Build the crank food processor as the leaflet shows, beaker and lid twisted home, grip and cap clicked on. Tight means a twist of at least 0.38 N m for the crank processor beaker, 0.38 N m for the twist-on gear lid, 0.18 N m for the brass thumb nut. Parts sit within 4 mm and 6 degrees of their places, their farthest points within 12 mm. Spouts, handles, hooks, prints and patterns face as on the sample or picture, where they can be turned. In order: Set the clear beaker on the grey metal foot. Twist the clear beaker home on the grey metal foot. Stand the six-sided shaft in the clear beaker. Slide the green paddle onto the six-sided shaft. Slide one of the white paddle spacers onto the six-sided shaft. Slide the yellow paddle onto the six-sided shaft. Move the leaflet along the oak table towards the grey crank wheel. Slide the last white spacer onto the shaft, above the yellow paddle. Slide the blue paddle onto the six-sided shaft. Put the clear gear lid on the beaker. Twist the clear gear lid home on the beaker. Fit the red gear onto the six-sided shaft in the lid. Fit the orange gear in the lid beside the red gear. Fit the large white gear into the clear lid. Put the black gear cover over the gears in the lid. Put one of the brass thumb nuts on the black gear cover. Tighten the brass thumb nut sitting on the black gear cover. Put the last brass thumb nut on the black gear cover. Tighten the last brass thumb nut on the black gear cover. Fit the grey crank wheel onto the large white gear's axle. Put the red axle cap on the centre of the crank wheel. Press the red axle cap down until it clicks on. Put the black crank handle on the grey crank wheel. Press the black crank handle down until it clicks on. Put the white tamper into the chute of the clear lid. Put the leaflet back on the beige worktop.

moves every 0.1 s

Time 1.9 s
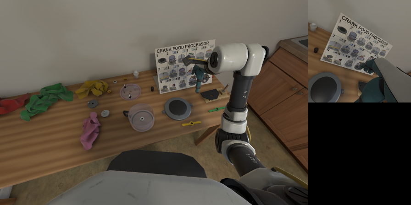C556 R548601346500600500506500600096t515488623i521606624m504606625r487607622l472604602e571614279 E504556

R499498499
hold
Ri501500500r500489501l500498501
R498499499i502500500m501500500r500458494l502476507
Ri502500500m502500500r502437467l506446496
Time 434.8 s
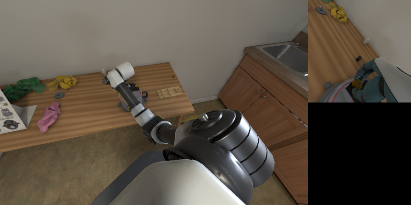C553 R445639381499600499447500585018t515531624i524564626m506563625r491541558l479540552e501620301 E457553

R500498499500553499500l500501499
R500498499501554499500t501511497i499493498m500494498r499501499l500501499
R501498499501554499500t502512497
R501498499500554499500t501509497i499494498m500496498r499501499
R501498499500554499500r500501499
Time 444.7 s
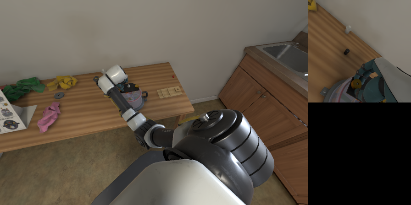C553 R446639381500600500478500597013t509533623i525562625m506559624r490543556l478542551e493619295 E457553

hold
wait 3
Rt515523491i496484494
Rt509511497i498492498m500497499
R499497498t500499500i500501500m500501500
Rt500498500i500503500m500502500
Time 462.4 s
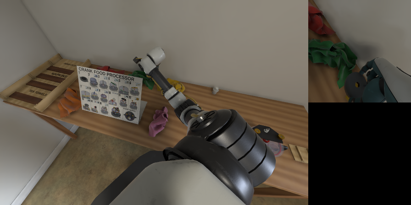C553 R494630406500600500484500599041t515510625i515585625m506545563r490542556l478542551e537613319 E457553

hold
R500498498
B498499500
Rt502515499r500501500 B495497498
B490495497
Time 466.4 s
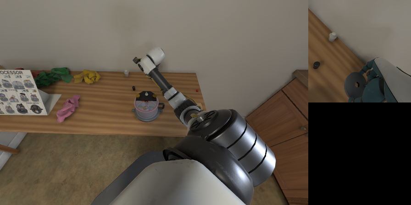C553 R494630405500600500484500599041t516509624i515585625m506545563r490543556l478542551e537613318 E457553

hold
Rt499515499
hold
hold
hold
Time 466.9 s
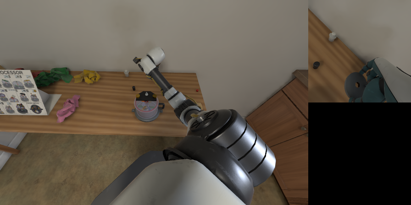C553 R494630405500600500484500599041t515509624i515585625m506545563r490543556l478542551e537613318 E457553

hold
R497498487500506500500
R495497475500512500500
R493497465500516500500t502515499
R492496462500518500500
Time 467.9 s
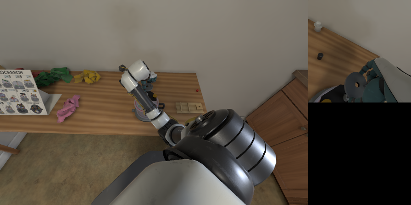C553 R488629376500600500534500594041t516509624i515585625m506545563r490543556l478542551e518626300 E457553

R495505476499512500500
R498504486
R499500495500502499500
hold
R499498499
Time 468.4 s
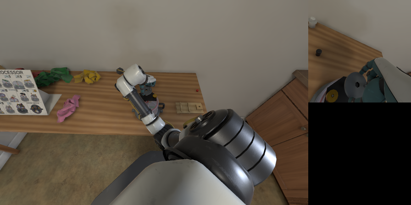C553 R487631371500600500542500591041t516509624i515585625m506545563r490543556l478542551e513627294 E457553

hold
hold
R500499499
R500501499
R500503499
R499504499499500500500
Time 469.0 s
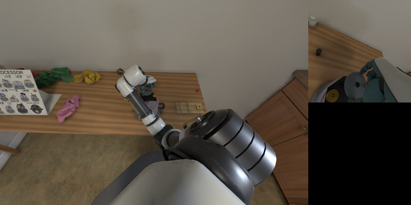C553 R487632372501600500542500591041t516509624i515585625m506545563r490543556l478542551e514628294 E457553

R499504498
R499503499
R499504499
R499504499
R500504498
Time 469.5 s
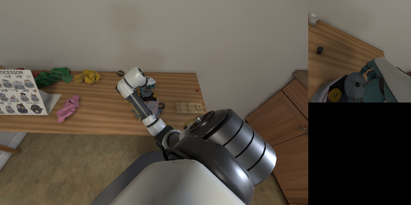C553 R487635372500600499542501591041t516509624i515585625m506545563r490543556l478542551e514628293 E457553

R500503498
R500504498
R500504499
R500505499
R500506499500499500500
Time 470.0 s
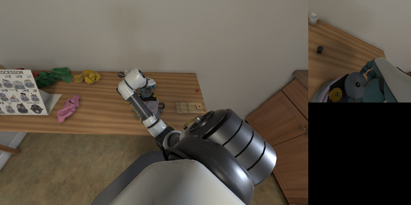C553 R487637372500600499542500591041t516509624i515585625m506545563r490543556l478542551e515629292 E457553

R500498499500500500500
hold
hold
R499499499
hold
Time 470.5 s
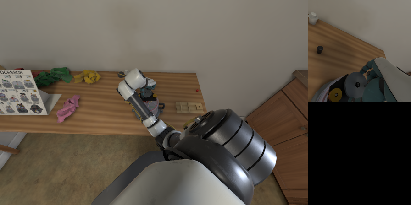C553 R487637371500600499542501591041t516509624i515585625m506545563r490543556l478542551e515629292 E457553

hold
hold
hold
R500499499
R500501498
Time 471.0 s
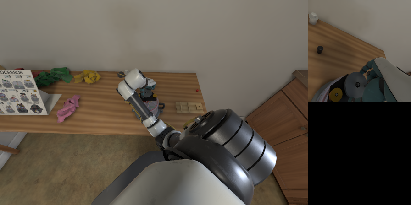C553 R487637371500600499542501591041t516509624i515585625m506545563r490543556l478542551e515629292 E457553

R500502498
R499502498
R499502499t499515499
R499501498
R500500498
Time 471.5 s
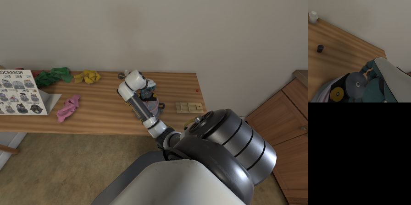C553 R487639371500600499542501591041t515510624i515585625m506545563r490543556l478542551e515629291 E457553

hold
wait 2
Rt501508500i501492500
R499497499t500499500i500499500
Rt500498500i500502500
R499495499t500496500i500504500
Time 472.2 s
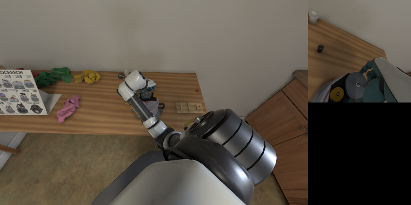C553 R487638371500600499542501591043t514508624i515587625m506545563r490543556l478542551e515629291 E457553

R500487498t500494500i500506500m500499503r500499502l500499501
R500478499i500504500m500499506r500500504l500499504
R500473499r500499505l500499503
R500474499m500500506r500497505l501499505
R500482499i500499500m500500505r500497504l500500503
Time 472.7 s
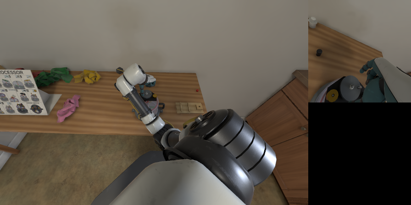C553 R487629371500600499542501591050t514502624i515592625m506544569r490541561l478540555e513627295 E457553

Rm500499505r500498503l500500503
Rr500500502
Rr500500502
Rl501500501
R504499505t501512500i500488500r500501501l501499502
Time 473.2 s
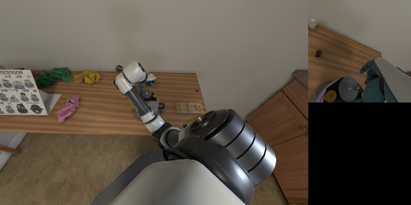C553 R487628372500600499542501591049t514503624i515590625m506543574r490540565l478540559e512626296 E457553

R513501517500501500500r500501501
R522504530500503500500t500511500i500489500
R529507538500504500500t500510500i500488500
R534509540500504500500t500509500i500489500
R536511539500503500500t500509500i500495500
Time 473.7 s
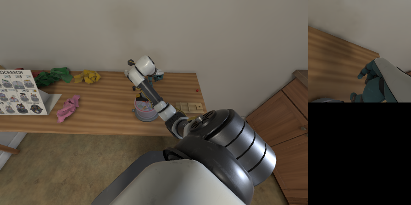C553 R500632389500600498546501589021t515521624i515570626m506543574r490540566l479539560e526622307 E457553

R538513536501503500500t500500499i500497500
R539514532501504500500t500504499i500492498m500500499r500500499l500500499
R541515529501504500500t500501500i500497500m500501500r500499500
R543515526501504500500t501507500i501494499m500501499r500500499l500500499
R546516523501504500500t500501501i500503501m500500501r500500501l501500500
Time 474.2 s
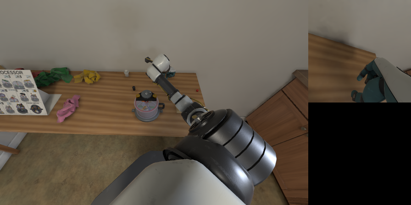C553 R521640405500600499552501585013t516526624i516565625m506544573r490540565l478539559e545614316 E457553

R549516520501504500500m500500501
R550515515501504500500
R550514511501504500500
R551514507500504500500
R552515503500504500500
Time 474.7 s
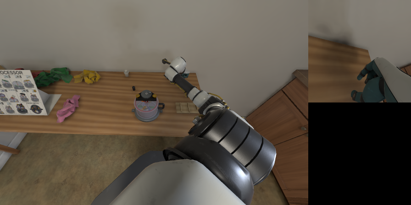C553 R547649412500600499558501582016t515525625i516568626m506544574r490540566l479539559e562606317 E457553

R553514499501504500500
R552514496501504500500
R552513493500504499500
R552513490500504499500
R547511489501503500500
